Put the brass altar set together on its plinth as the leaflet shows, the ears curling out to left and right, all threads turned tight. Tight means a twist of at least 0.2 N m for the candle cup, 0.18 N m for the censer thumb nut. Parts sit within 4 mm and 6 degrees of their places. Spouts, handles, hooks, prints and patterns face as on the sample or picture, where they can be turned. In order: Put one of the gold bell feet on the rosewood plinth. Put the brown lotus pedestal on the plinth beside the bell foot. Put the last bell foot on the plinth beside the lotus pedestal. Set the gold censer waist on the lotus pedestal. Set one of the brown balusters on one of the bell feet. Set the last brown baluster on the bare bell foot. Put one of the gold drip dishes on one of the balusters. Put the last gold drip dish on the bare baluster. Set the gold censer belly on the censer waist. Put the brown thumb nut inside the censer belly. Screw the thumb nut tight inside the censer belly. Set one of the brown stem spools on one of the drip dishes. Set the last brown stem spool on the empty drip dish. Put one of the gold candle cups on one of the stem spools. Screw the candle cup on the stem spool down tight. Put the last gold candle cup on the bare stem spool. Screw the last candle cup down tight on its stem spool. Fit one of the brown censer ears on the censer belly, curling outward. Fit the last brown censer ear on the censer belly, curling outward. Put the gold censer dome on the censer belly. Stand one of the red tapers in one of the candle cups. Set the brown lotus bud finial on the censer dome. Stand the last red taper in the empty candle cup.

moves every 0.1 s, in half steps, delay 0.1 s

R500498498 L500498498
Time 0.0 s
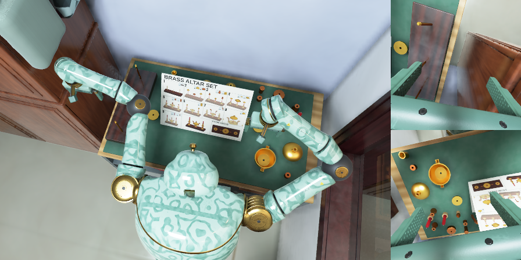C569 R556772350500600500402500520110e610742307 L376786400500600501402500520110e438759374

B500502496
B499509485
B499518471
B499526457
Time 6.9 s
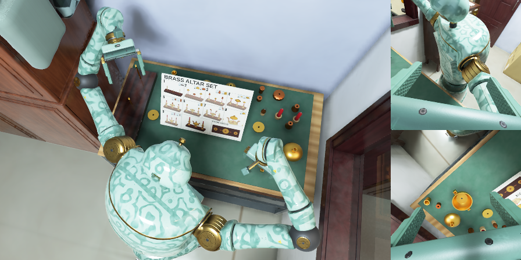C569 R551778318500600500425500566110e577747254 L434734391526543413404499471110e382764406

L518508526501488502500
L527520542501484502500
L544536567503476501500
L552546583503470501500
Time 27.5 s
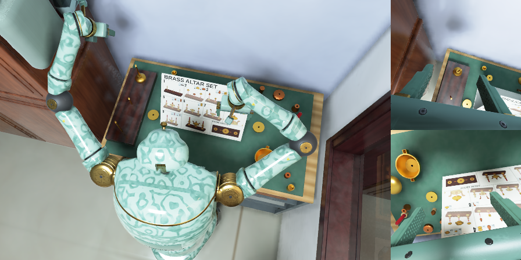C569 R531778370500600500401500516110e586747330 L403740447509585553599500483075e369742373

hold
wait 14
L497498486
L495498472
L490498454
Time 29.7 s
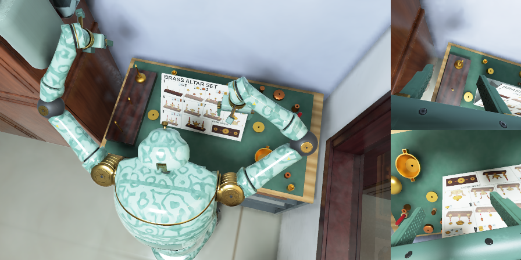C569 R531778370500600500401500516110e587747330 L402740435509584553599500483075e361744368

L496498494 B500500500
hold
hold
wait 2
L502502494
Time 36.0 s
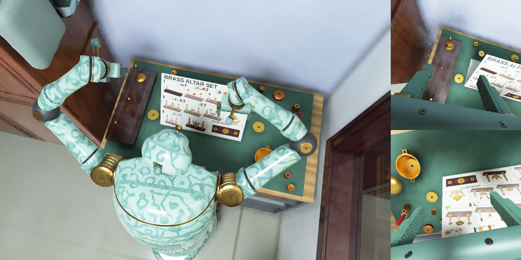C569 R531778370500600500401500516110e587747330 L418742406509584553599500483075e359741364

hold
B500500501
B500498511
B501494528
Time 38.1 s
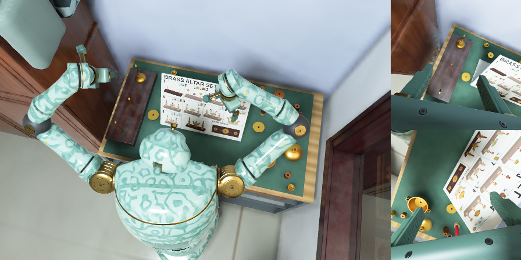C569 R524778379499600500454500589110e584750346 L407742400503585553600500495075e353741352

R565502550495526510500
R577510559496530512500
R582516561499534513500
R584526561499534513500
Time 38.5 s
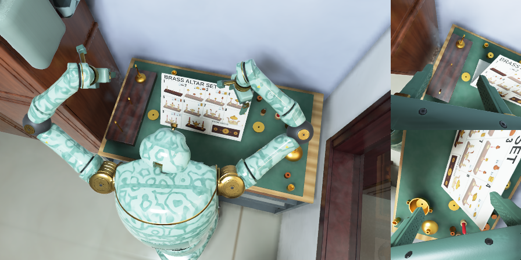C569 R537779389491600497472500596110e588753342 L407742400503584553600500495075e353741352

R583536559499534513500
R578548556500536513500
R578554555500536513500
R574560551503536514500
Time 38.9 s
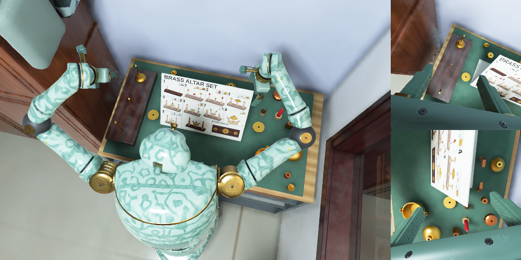C569 R555786402480598499499500600110e592760340 L407742400503585553600500495075e353741352

R570566551505536513500
R567568550505534513500
R567570548505534513500
R564574547507536512500
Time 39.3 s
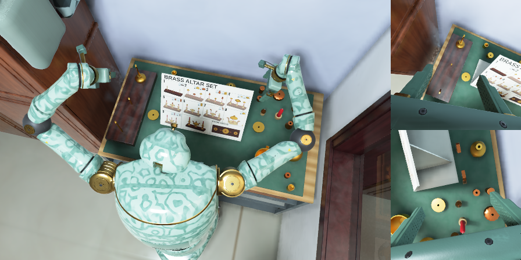C569 R572802415469595508528501596110e594771340 L407742400503584553600500495075e353741352

R562576546509536512500
R559578544509536512500
R556580543509536512500
R555582539510536511500
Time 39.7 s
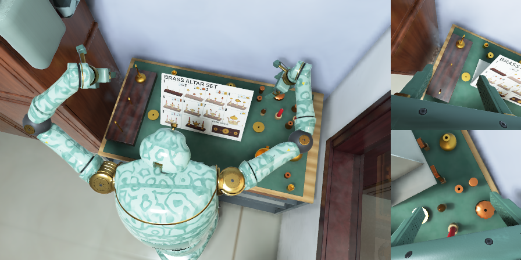C569 R584817423465592520550501587110e595777341 L407742400503584553600500495075e353741352

R555582535510536511500
R553578527512534508500
R543572518511530507500
R531554510508522505500
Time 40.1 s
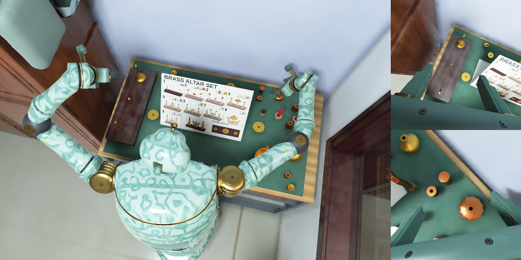C569 R596835431465587535571501571110e594786342 L407742400503585553600500495075e353741352

R522534507505514502500
R510516503503508501500
hold
R500500500
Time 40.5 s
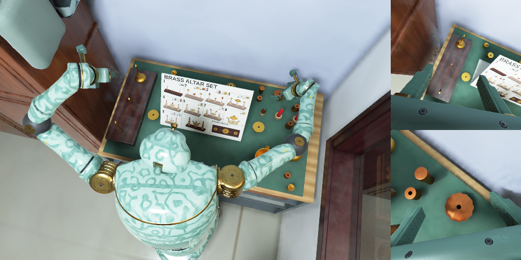C569 R601843432467585542579501561110e594791341 L407742400503585553600500495075e353741352

hold
hold
hold
R499498498
R499498498500500500467
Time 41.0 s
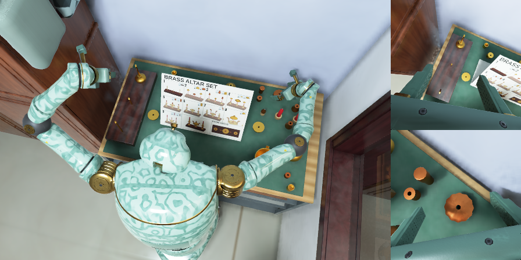C569 R601844432467584542579500561110e594791341 L407742400503585553600500495075e353741352

hold
hold
hold
R500506500
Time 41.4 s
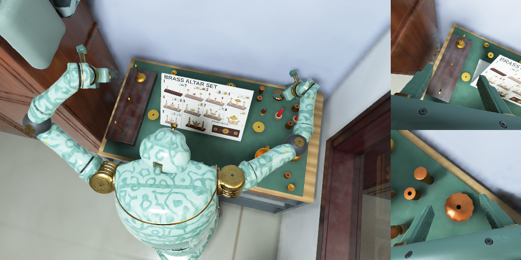C569 R601844432467584542579500561077e594791341 L407742400503585553600500495075e353741352

R500522500
R500536500
R500542500
R500536500502500499500
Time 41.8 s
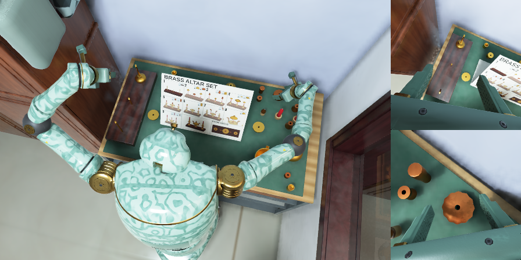C569 R601851433467584542579501561077e593794343 L407742400503585553600500495075e353741352

R499528498
R499516498
hold
hold
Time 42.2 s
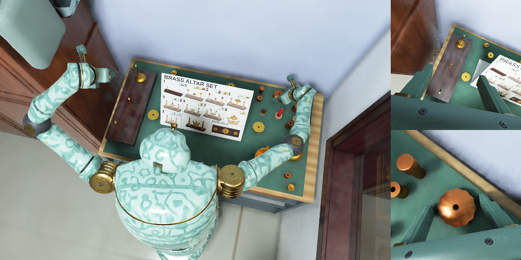C569 R601855432467584543579500561077e592796343 L407742400503585553600500495075e353741352

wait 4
R501496497
hold
R500498500
hold
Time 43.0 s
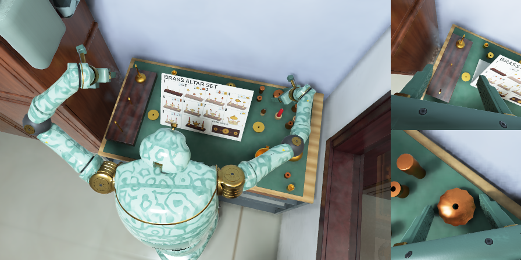C569 R601854432467584543579500561077e592795343 L407742400503585553600500495075e353741352

R500498500500500500460
R499498498500500500460
R499498498500500500460
R499500498500500500490
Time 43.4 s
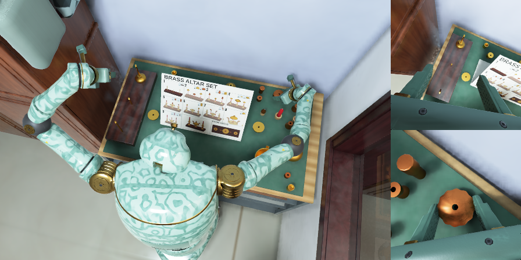C569 R601854432467584543579500561056e592795343 L407742400503585553600500495075e353741352

R500500500500500500490
R500500500500500500490
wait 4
R499484498
R499468498
R494444500
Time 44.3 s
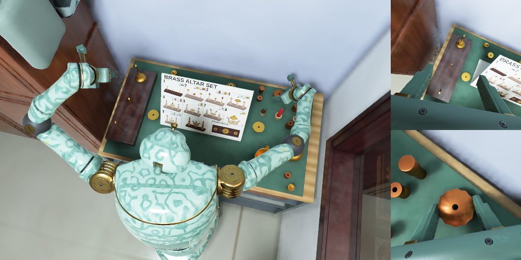C569 R601852432467584542579500561056e593794342 L407742400503585553600500495075e353741352

R487426499
R472412500500498500500
R456408501
R441410501500498500500
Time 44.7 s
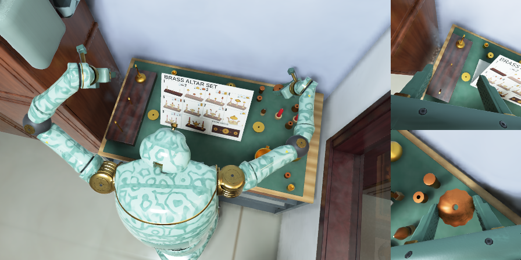C569 R597837433467585542579500562056e595789340 L407742400503585553600500495075e353741352

R432414500500496500500
R427418499501496502500
R423422500501496502500
R419426500500494500500
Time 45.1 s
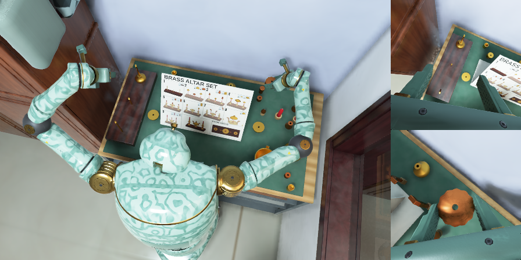C569 R580817433466585541577500564056e596782338 L407742400503585553600500495075e353741352

R416428499
R418430498501496502500
R416432497501494502500e487470522
R412434494
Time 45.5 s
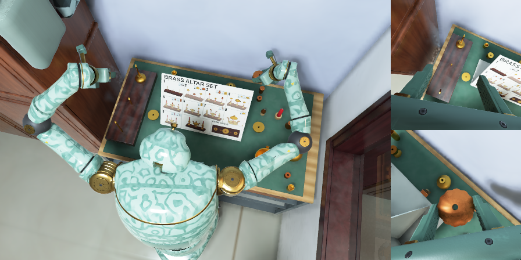C569 R564804433465585540575500566056e595778341 L407742400503585553600500495075e353741352

R410436493500496500500
R409440491501494502500
R409444491501494502500
R406448488500494500500
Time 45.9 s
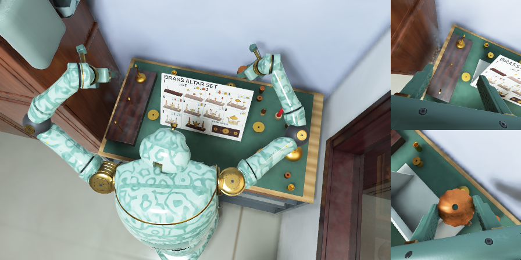C569 R542790431463585538572500569056e589771348 L407742400503585553600500495075e353741352

R403452485500494500500
R402458483
R401462481501496502500
R401468479501494502500
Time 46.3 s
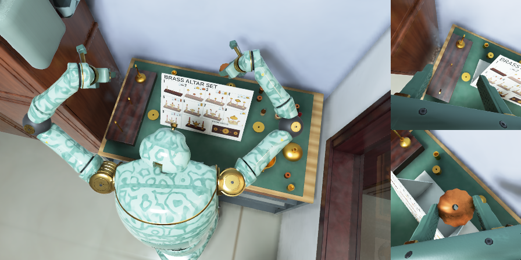C569 R523782428462585537570500571056e584767354 L407742400503585553600500495075e353741352

R397474476502492499500
R397480474502494499500
R397486474501494502500
R398492472501494502500
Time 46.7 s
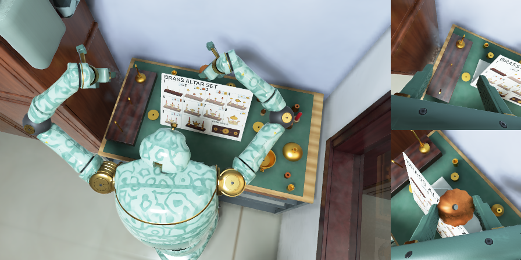C569 R498777422460585536566500575056e573762363 L407742400503585553600500495075e353741352

R398500472500494500500
R398504472500494500500
R397510474501494502500
R399520475501492502500
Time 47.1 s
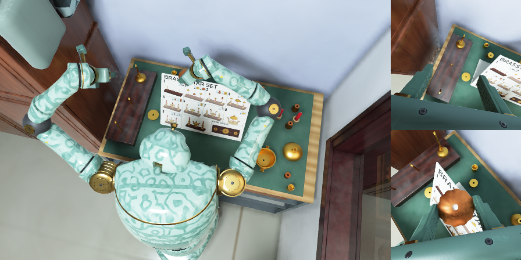C569 R478778417459585534564500577056e563760369 L407742400503585553600500495075e353741352

R400526477500492500500
R401534481500494500500
R405540484500494500500
R409548489501494502500
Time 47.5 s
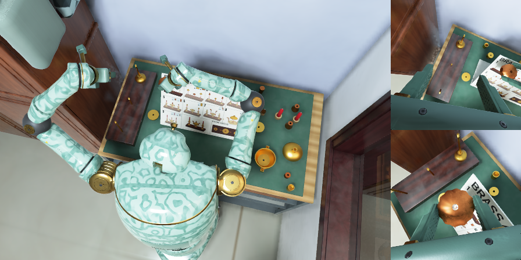C569 R456785413458585531560500580056e548761376 L407742400503585553600500495075e353741352

R412556494501494502500
R417564501500494500500
R424570509500494500500
R432576517501494502500
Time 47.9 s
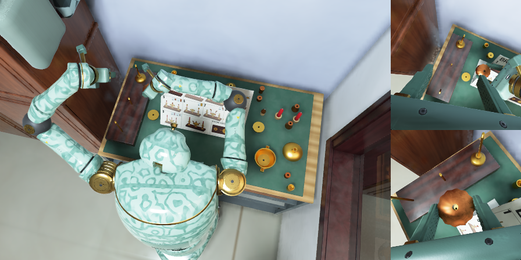C569 R437798412456585529556500583056e533766380 L407742400503585553600500495075e353741352

R439580520501494502500
R450576525503494501500
R460568525502494499500
R476550522
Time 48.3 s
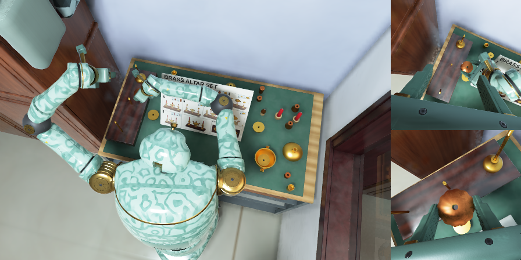C569 R423816417455585527551500586056e518778382 L407742400503585553600500495075e353741352

R487534516501498502500
R495516508
hold
hold
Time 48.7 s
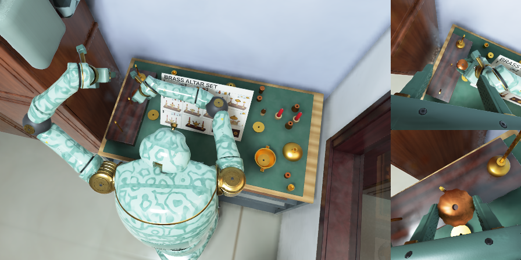C569 R421821419454585527551501586056e515782382 L407742400503585553600500495075e353741352

hold
R489498500
R472502500
R459504498
R454504498
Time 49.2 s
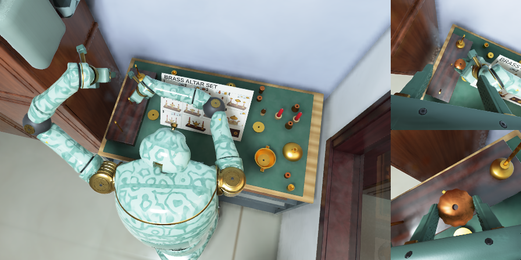C569 R416822420454585526551501586056e510782381 L407742400503585553600500495075e353741352

R456506497
R463510497
R478514498
R493516498
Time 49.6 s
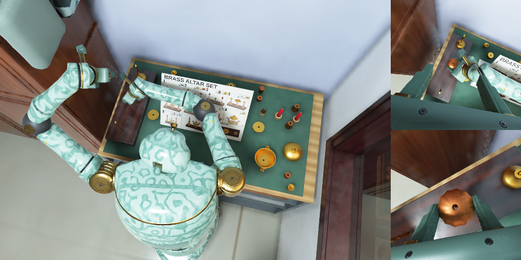C569 R408825419454585527551501586056e501783378 L407742400503585553600500495075e353741352

R500514500
R501514497
R501524497
R501534497
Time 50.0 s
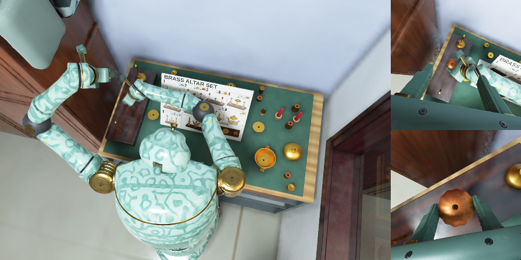C569 R408830419454585527551500586056e501786378 L407742400503585553600500495075e353741352

R500548500
R502556499
R501548497
R501534497
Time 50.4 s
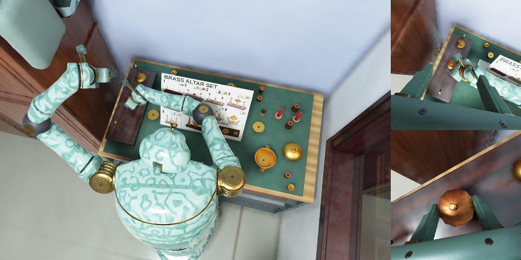C569 R408840419454585527551501586056e501791378 L407742400503585553600500495075e353741352

R501522497
R500514500
hold
R501500497
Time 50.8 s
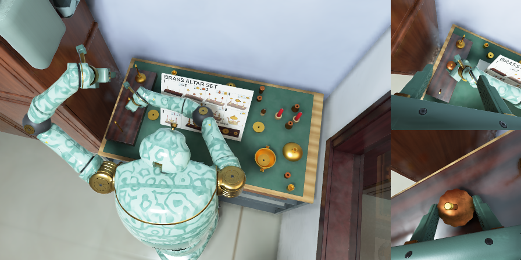C569 R408844419454584527551500586056e501794377 L407742400503585553600500495075e353741352

hold
hold
R502498499
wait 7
R502498499500500500521
hold
hold
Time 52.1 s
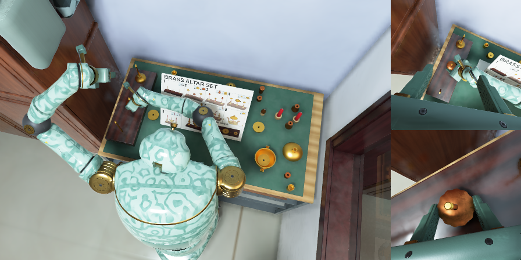C569 R408844420454585527551500586071e501795377 L407742400503585553600500495075e353741352

R499498498
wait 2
R499496498
R499484498
R499466498
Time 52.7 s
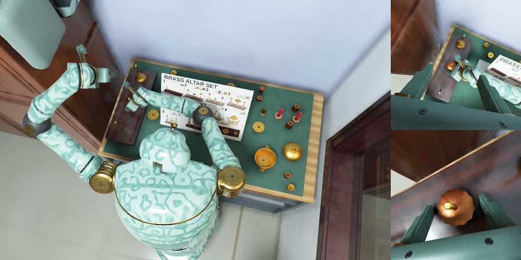C569 R408844419454585527551500586077e501794377 L407742400503585553600500495075e353741352

R504440500
R509418501
R518406504500498500500
R531400508
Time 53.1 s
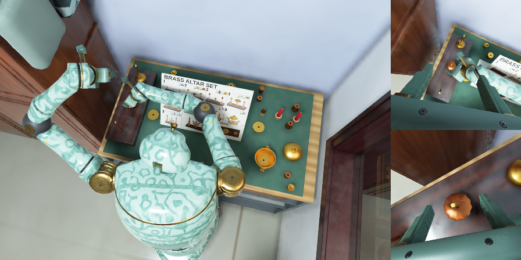C569 R410827420454584527550500586077e504784379 L407742400503585553600500495075e353741352

R542402510500496500500
R550406514500496500500
R557410517500494500500
R562414518501494502500
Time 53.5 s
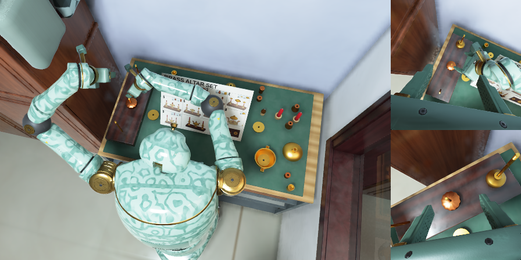C569 R419809422453584526548500588077e510775380 L407742400503585553600500495075e353741352

R567418520501496502500
R572424522501496502500
R577432525501494504500
R584440525501494504500
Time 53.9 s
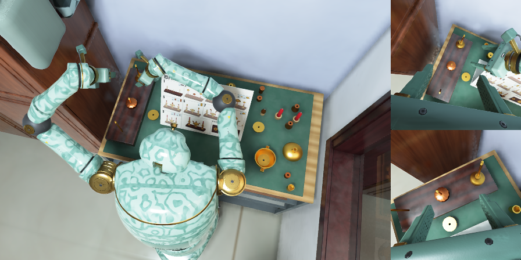C569 R436790428450583524544500590077e525765380 L407742400503585553600500495075e353741352

R589448527501496504500
R593456527501496504500
R596466529503496503500
R598476528501496504500
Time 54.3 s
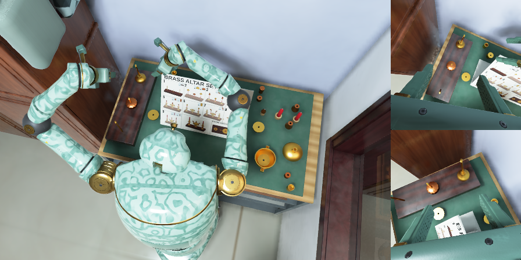C569 R454781433447581524541500591077e536762379 L407742400503585553600500495075e353741352

R600490527501496504500
R601502527501496504500
R601514525501496504500
R600522523501496504500
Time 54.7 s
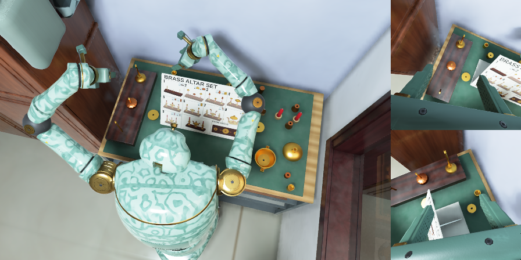C569 R476780440443579524538500592077e549764376 L407742400503585553600500495075e353741352

R599532519501496504500
R595542516501496502500
R592550513501496502500
R588554508501496502500
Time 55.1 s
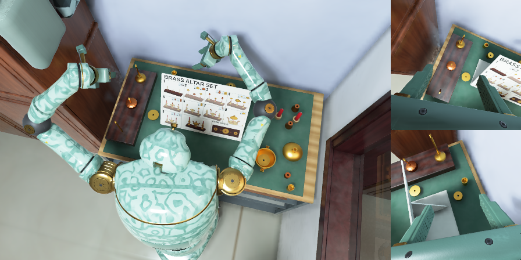C569 R499789444440577522535500594077e564771371 L407742400503585553600500495075e353741352

R587560504500496500500
R584566501500496500500
R581570500500496500500
R578574499499496498500
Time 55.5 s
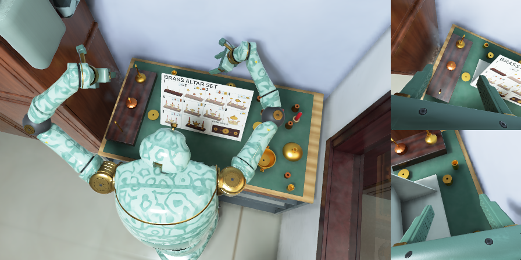C569 R516802445439576521532500595077e571777368 L407742400503585553600500495075e353741352

R573578496
R567580497499496496500
R559588498498496494500
R548594497498498490500
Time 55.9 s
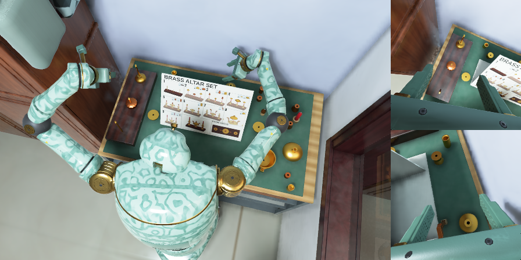C569 R533822445440578518529500596077e576786363 L407742400503585553600500495075e353741352

R531592497498498488500
R517582500497498486500
R504564500496498489500
R498542501497500492500
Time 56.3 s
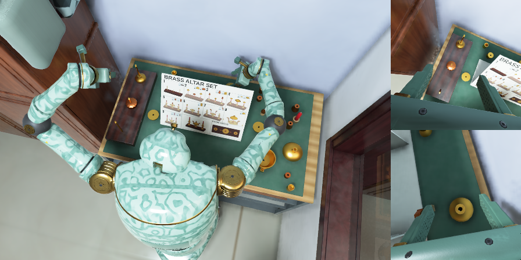C569 R537838445446583516528500596077e575791364 L407742400503585553600500495075e353741352

R497520499
hold
R500498500501500497500
hold
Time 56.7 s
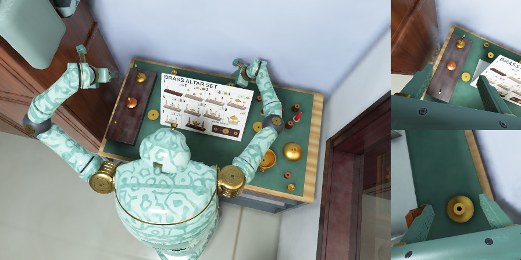C569 R537843445449585515528500596077e574793365 L407742400503585553600500495075e353741352

R500498500500500500500
hold
hold
R499508498
